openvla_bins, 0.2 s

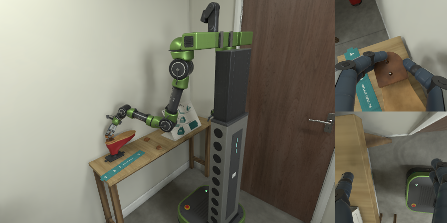R 491 119 1875, 6 87 50, 72 31 -62, 126, tips 0 -75 146, 12 74 147, -12 74 147. L -455 169 1355, -52 85 -5, -37 -18 91, 35, tips 0 28 145, 12 -15 143, -12 -34 147. Base. Camera 830, -6 -93 -36

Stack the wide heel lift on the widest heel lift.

128 128 128 128 128 128 255 128 128 128 128 128 128 128 128 128 129 140 133 128 128 128 45 128 136 131 128 121 130 128 122 130 128 128 128
